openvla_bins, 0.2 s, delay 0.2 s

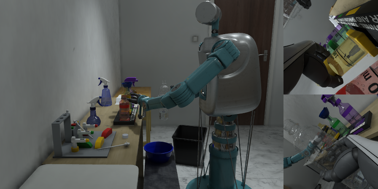R 162 36 1734, 21 13 -97, -98 9 -20, 40, tips 14 16 123, 21 75 125, 4 66 128. L -97 16 1537, -92 -16 36, -38 20 -90, 51, tips 16 -12 125, 21 -78 125, 4 -78 125. Base. Camera 1225, -2 -98 -21

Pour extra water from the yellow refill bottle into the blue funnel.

128 128 128 128 128 128 66 127 128 128 128 128 128 128 128 128 128 128 128 128 128 128 96 128 128 128 128 128 128 128 128 128 128 128 128
